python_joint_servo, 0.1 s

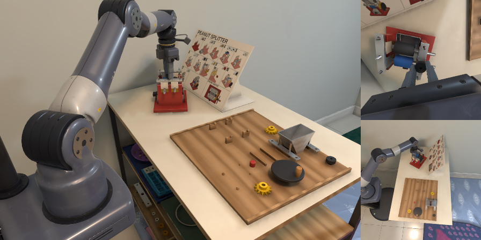R joints -31 64 32 0 84 43, 611 337 1006, 0 0 -100, -19 -98 0, 26. Torso joints 550. Base. Camera -42 -532 1423, 54 67 -51, 76 -65 -3
arm.servo_j([-0.547, 1.113, 0.557, 0.004, 1.471, 0.743])
arm.gripper.move(0.026)
torso.move(0.550)
base.move(0.000, 0.000, 0.000)

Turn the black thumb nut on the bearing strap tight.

arm.servo_j([-0.544, 1.116, 0.552, 0.012, 1.474, 1.201])
arm.gripper.move(0.000)
